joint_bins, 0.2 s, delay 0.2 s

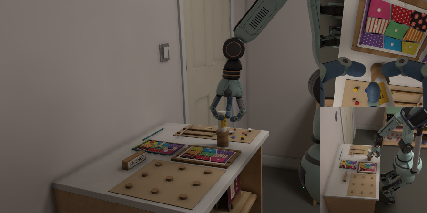R joints -8 -10 138 -4 35 34, 288 35 927, 11 0 -99, 91 -40 10, 26, tips 0 -21 132, 18 10 133, -18 10 133. Torso joints 194. Base. Camera 50 1199 1253, 38 -90 -22, -93 -37 -7

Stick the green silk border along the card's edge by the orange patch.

155 137 110 136 145 126 47 128 128 128 128 128 128 128 128 128 128 128 128 128
